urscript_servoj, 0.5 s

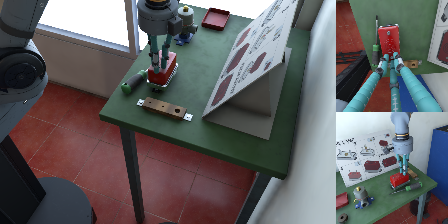R joints -34 -20 25 106 -15 57 93, 394 372 90, -1 -1 -100, 81 58 -1, 18. Torso joints 744. Camera 660 -262 706, -22 60 -77, 93 36 1
servoj([-0.5913, -0.3568, 0.4448, 1.8583, -0.2607, 0.9902, 1.6313])
rq_move(219)
set_torso([0.744])

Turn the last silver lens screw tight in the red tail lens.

servoj([-0.4648, -0.5292, 0.4697, 1.8125, -0.2641, 1.0147, 0.4848])
